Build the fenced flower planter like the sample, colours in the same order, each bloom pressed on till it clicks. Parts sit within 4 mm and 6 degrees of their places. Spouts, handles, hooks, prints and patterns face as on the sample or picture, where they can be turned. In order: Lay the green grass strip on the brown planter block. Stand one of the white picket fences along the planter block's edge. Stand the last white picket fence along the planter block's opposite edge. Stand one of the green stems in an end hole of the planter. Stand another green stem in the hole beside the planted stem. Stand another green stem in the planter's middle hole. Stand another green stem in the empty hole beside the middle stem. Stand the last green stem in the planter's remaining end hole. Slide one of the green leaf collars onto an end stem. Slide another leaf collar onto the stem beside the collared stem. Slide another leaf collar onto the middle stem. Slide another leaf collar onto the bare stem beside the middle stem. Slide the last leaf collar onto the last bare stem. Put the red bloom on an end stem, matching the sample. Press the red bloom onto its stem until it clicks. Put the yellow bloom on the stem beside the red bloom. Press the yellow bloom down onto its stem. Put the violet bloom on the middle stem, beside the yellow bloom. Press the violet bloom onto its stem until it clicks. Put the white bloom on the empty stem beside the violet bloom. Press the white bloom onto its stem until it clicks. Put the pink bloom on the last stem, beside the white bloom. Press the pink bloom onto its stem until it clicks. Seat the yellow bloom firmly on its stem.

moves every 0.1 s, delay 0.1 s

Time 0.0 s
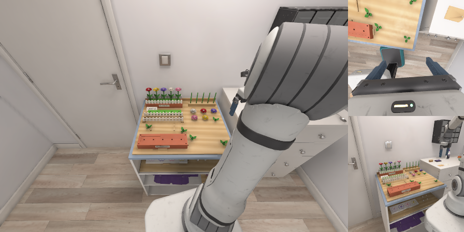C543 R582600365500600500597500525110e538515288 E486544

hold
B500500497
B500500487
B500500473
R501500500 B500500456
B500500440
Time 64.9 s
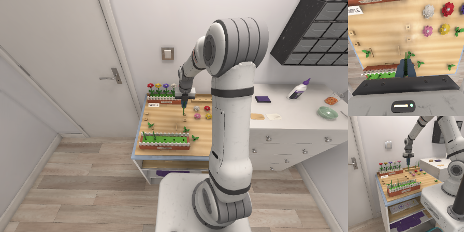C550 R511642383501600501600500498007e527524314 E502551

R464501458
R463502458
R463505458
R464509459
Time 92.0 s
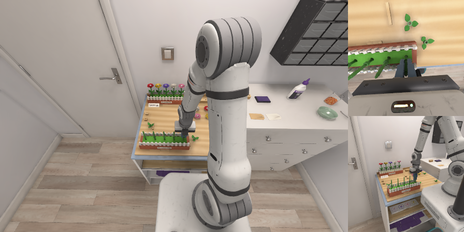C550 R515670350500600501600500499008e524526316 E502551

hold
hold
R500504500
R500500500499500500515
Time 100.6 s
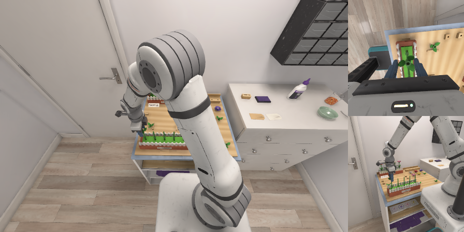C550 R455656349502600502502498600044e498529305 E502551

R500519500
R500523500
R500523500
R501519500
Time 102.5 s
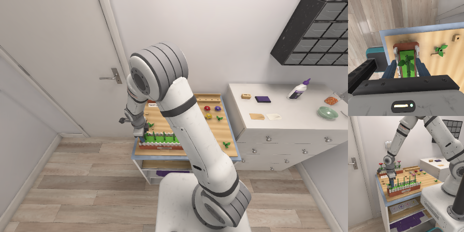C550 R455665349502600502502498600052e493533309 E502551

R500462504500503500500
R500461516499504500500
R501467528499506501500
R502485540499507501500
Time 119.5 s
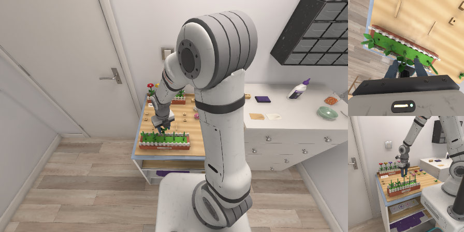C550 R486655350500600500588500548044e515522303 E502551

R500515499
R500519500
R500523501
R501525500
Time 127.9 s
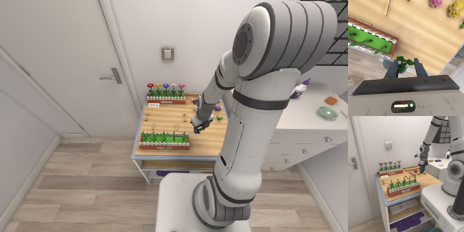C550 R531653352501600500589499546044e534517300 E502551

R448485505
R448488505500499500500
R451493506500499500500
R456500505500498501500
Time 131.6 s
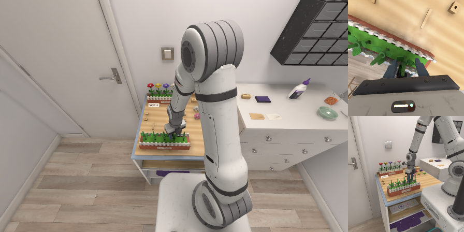C550 R501670350498600500588501548052e517527314 E502551

hold
R500499500
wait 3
R500491500
R500480500
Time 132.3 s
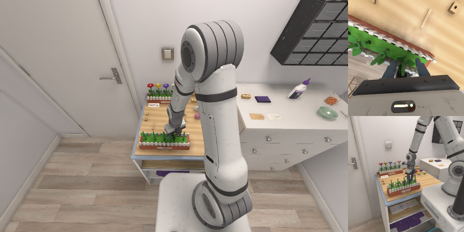C550 R501669350499600500588501548052e518526313 E502551

R500465500
R503456501
R514457508500501500500
R528465516500503500500
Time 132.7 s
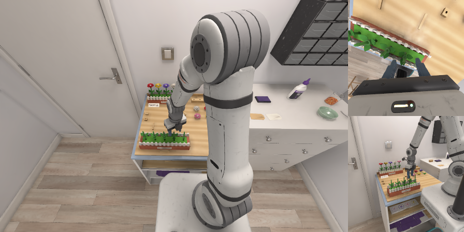C550 R503652352498600501588501548052e525519301 E502551

R540481525499505500500
R547495528499505499500
R549505530500505499500
R549508530500505499500
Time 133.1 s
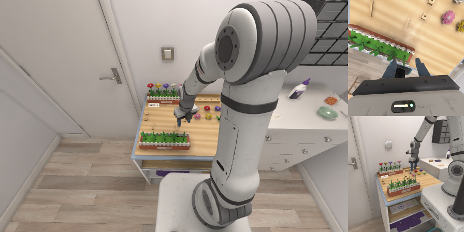C550 R522648362498600500591501541052e532519303 E502551

R550511529500505499500
R550514529500505499500
R549516529501505499500
R548517529501505499500
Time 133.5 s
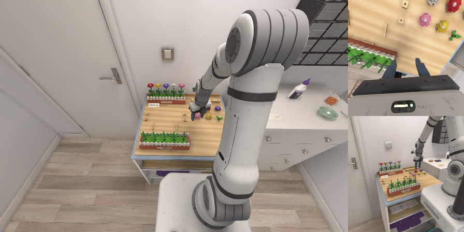C550 R540652373499600500594501535052e541524314 E502551

R548518529500505499500
R547520528500505499500
R547522528500505499500
R546523527501505500500
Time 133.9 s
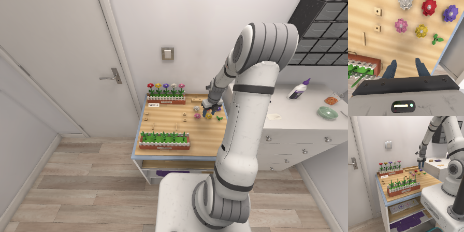C550 R559659385499600500596501528052e551533326 E502551

R545525527501505500500
R544527526500505499500
R540530524500505499500
R534531520501505499500
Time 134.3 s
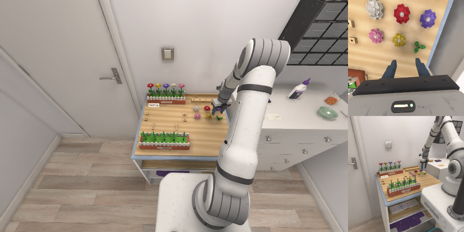C550 R578670397500600499598501521052e561546337 E502551

R522526513
R511519507500502499500
R504510503
R501504501
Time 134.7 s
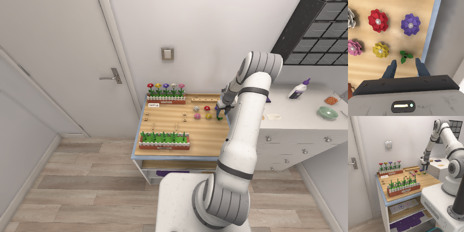C550 R587680402500600499599500517052e566554342 E502551

R500500500501500500500
hold
hold
hold
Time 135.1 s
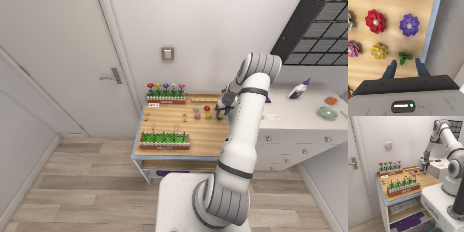C550 R587680402500600500599500517052e566554342 E502551

hold
R500505499
R500511498500501500500
R500518498
R500521498
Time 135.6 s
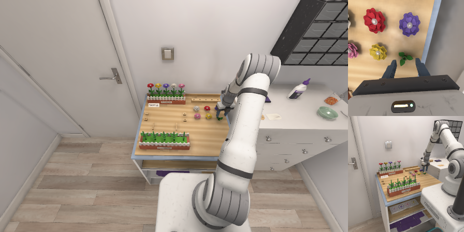C550 R587683401500600500599500516052e566556344 E502551

R500519499
R500513500500500500497
R500507500
hold
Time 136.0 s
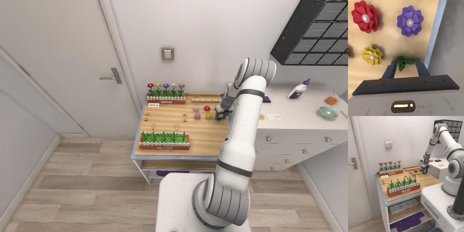C550 R587690401500600500599500516052e567560346 E502551

R500500500500500500497
hold
R500500500500500500497
hold
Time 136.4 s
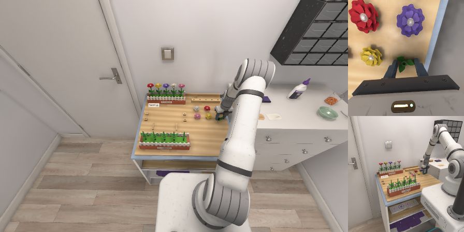C550 R587691401500600500599500516044e567560346 E502551

R500500500500500500497
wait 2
R500491500
R499481499
R491470494500498500500
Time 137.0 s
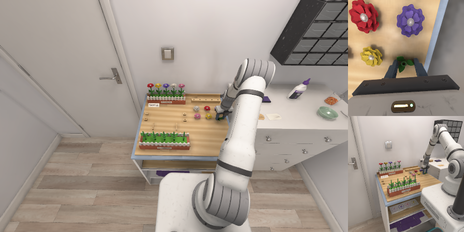C550 R587688401500600500599500516044e567558345 E502551

R481464487500496500500
R470463481500494500500
R462467476500494500500
R458472474500494500500
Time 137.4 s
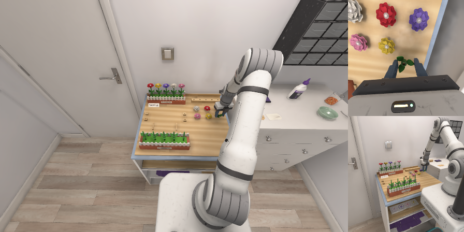C550 R578674395500600500598500522044e559544336 E502551

R456475473500494500500
R456478472499494501500
R455479472499494501500
R454481472500494500500
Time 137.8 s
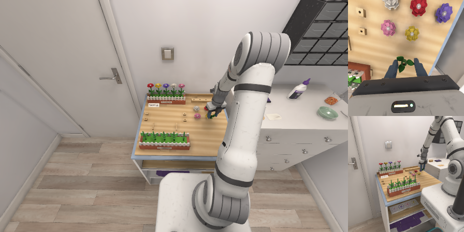C550 R559664384500600500595500530044e548532325 E502551

R454482471500494500500
R454483471499494500500
R454484471499494501500
R453485471500494501500
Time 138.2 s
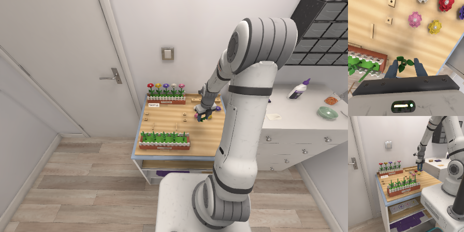C550 R540657371501600500592499539044e538524314 E502551

R453486471500495500500
R456488472499495500500
R460491475499495501500
R469495482500496501500
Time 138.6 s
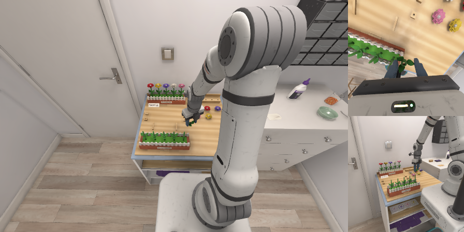C550 R521651359501600500589499546044e531519303 E502551

R479498488500497501500
R490500494
hold
hold
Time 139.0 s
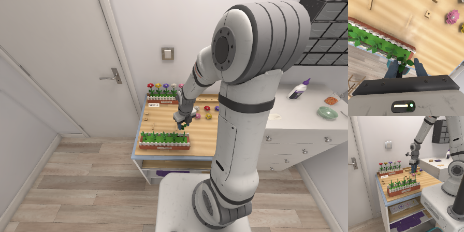C550 R513650354500600500587500549044e529518300 E502551

hold
hold
hold
hold
R504502494
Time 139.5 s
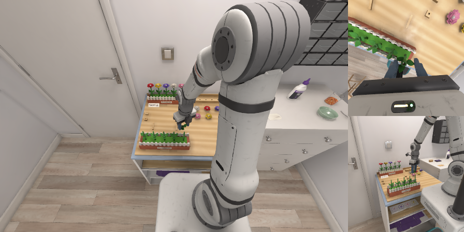C550 R513650354500600500587500549044e529518301 E502551

R507505488499500500500
R507508488
R504510492
R502511497
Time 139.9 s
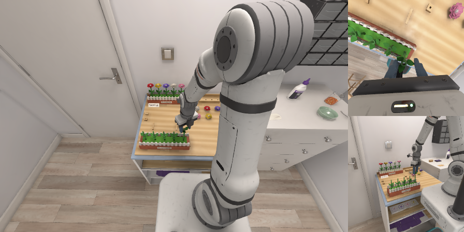C550 R516654350500600499587501549044e529518301 E502551

R501513499
R500516499
R500519499
R500522500
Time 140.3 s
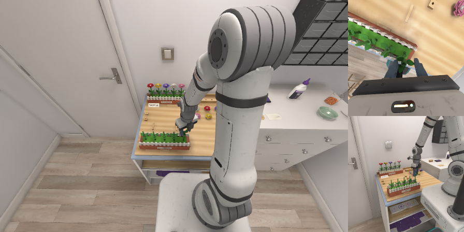C550 R516661350500600499587501549044e528521307 E502551

R500524500
R500521500
R500515499
R500507499
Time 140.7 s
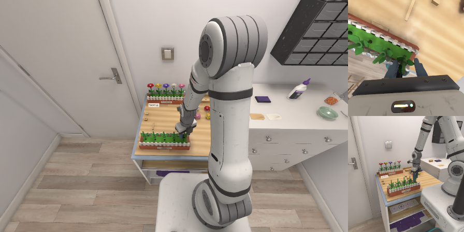C550 R516669350500600499587501549044e526525315 E502551

R500502500500500501500
R500501500500500501497
hold
hold
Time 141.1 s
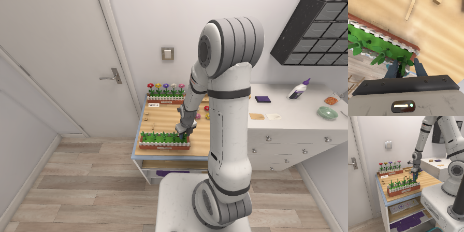C550 R516669350499600499587502549043e526525315 E502551

hold
hold
R500500500500500499509
hold
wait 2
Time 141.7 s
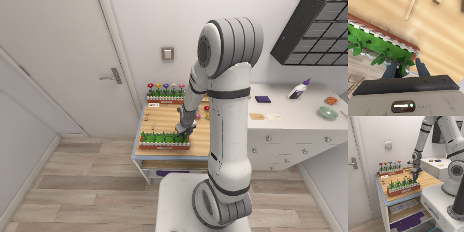C550 R516669350500600499587501549052e525526315 E502551

hold
hold
R500491500
R501480500
R502465502500498500500
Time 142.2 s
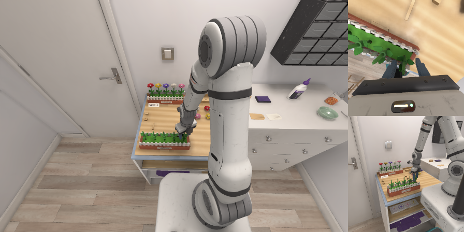C550 R516665350500600499587501549052e526523311 E502551

R504456506500495500508
R510455516500492500500
R518461527500490500500
R526476539500489500500
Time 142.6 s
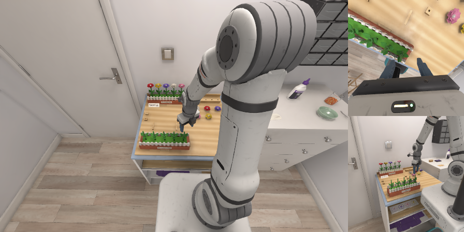C550 R520648357499600500582501558060e532517300 E502551

R530492545500488500500
R532505547500488500500
R532511547500489500500
R532517546500489500500
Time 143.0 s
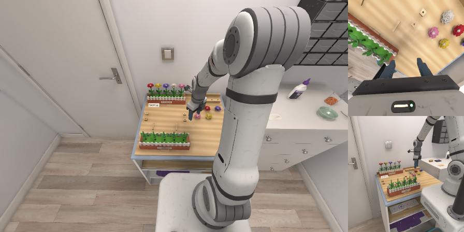C550 R535648378499600499569501572060e537523312 E502551

R531521546501488499500
R530524545501488499500
R529525544501489500500
R529526543501489500500
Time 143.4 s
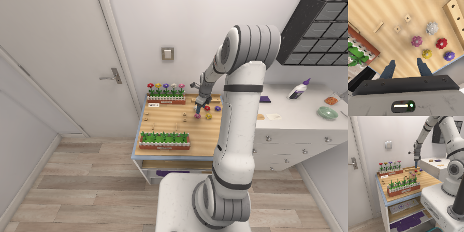C550 R546656395499600499558501582060e542534329 E502551

R529528543501489500500
R528530542501488499500
R527531541501488499500
R525530539501489500500
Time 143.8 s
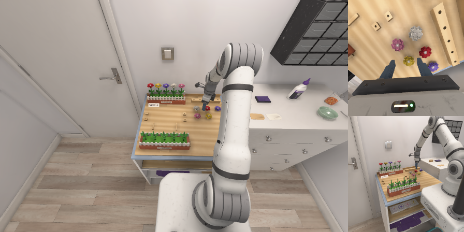C550 R558668413500600499543501590060e549550343 E502551

R522529535501490500500
R517523525501493500500
R510516516501496500500
R504508507501498500500
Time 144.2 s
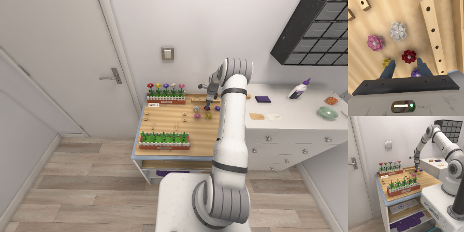C550 R566679424500600500532500595060e553563352 E502551

hold
hold
R500499500
hold
hold
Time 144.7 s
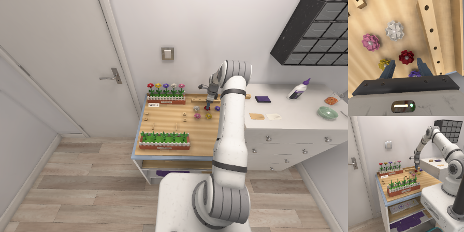C550 R566679425500600500532500595060e553564352 E502551

hold
R500505500
R501510501
R501517501
R501520501
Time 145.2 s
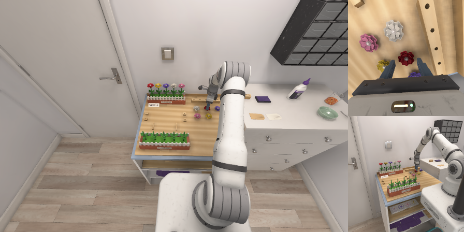C550 R566683425500600500532500595060e554567353 E502551

R501518500
R500512500500500500497
R500506500
R500503500
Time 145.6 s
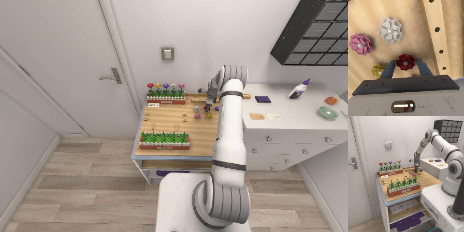C550 R566689425500600500532500595058e554571355 E502551

R500501500500500499497
hold
R500499500500500500497
hold
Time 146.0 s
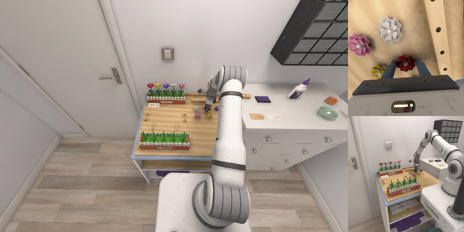C550 R566689425500600500532500595052e554571355 E502551

R500500500501500500497
R500500500
R500500500500500500500
R500500500500500500497
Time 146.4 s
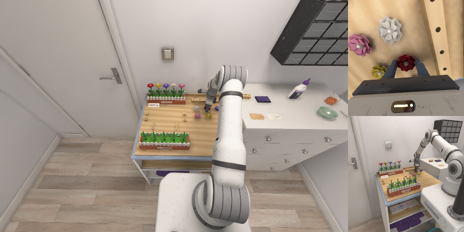C550 R566689425500600500532500595050e554571355 E502551

hold
hold
R500492500500500500497
R499482499
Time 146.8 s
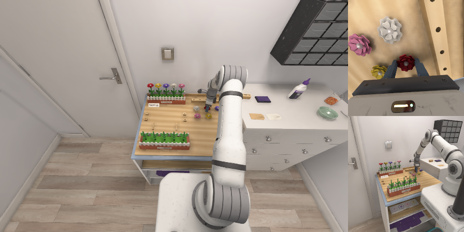C550 R566688425500600500532499595047e554570355 E502551

R490472494500498500500
R480468488500496500497
R468470482500495500500
R459475477499494500500
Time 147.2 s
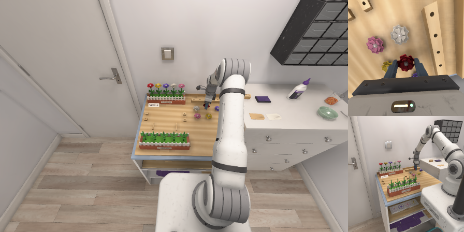C550 R556675419500600501527499596045e549558349 E502551

R455479475499493500497
R454480475500492500500
R454482474500492500500
R454483473500493500500
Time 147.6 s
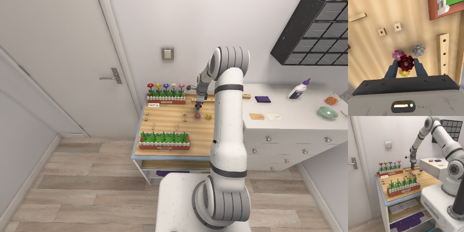C550 R539668410501600501517499599043e539546341 E502551

R454484474499493501497
R454484474499493501500
R453485474500493500500
R452485473500493500500
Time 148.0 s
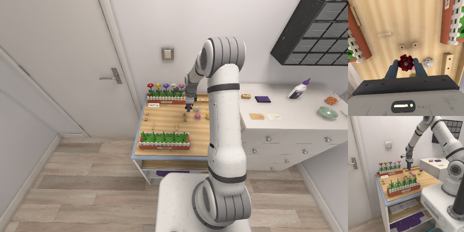C550 R520661399501600501507499600042e529538332 E502551

R453486473500493500500
R454487474499493501497
R453487474499493501500
R452487473500492500500
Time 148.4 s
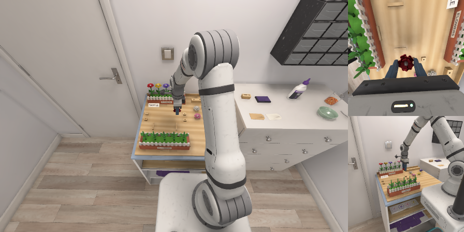C550 R497655386500600500495500600041e520532324 E502551

R452488473500492500500
R453488473500493500500
R453490473499493500500
R452490473499493501500
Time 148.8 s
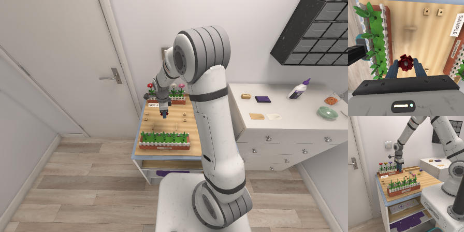C550 R477650374501600500484500599040e511529315 E502551

R452491473500493501500
R453492474500493500500
R455494475500493500500
R459497477500494501500
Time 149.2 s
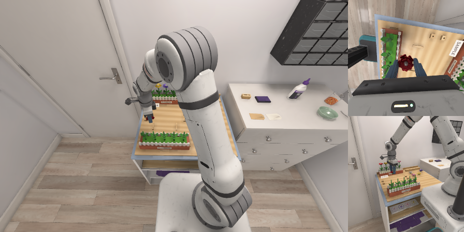C550 R460647365501600501475499597040e503529309 E502551

R470501483500496501500
R481504489499497500500
R491504495
hold
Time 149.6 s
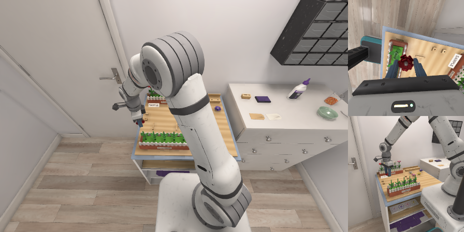C550 R451648359501600500471500596040e499530307 E502551

R501500500500500501500
hold
R500500500
hold
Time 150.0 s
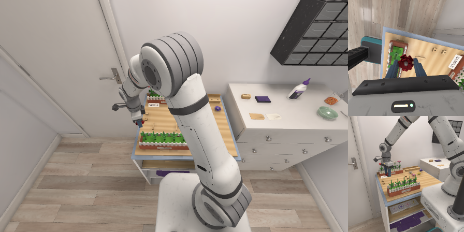C550 R451648359500600500471500596040e499530308 E502551

hold
hold
R503500492501500500500
R506502484502500501500
R508503479503500502500
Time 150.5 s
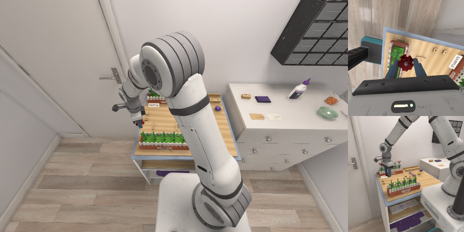C550 R452649356499600502471498596040e500528305 E502551

R508504480503500501500
R506507487
R502509494
R501510499
